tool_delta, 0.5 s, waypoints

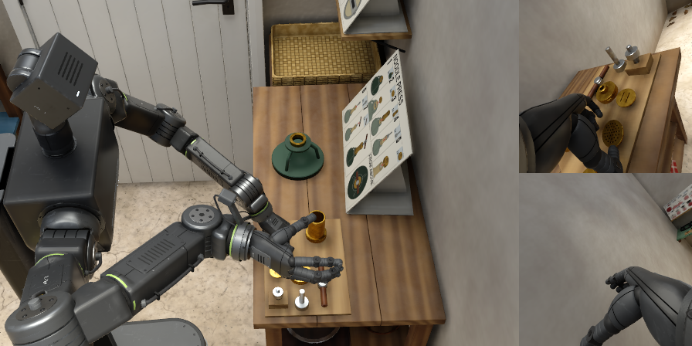R 69 847 577, 94 4 35, 35 -2 -94, 81, tips 13 -10 103, 18 89 104, 3 90 105, -11 90 102, -24 88 86. L -10 1445 962, -1 100 0, -85 0 53, 33, tips 13 -8 92, 13 -71 92, 5 -36 62, -8 -34 55, -18 -33 50. Base. Camera 1473, -3 76 65, 100 4 0

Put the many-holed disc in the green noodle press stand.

R500500500500500500500 L500500515500500500492t500495499i500506499m499500500r500500500l500500500 B500500500
